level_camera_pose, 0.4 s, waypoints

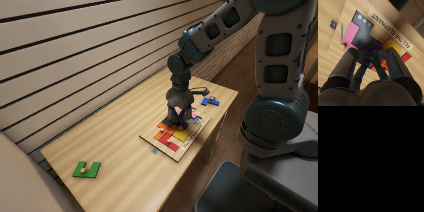R 70 487 469, 2 100 2, -74 2 -67, 9, tips 0 -13 157, 14 0 157, 0 15 157, -14 0 156. Camera 1302, -2 67 75, 100 3 0
R517622367502600502426502433009t500500500i500500500m500500500r500500500

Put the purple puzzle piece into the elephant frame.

R517622367502600502426502433000t500517490i476500485m500473483r522500486
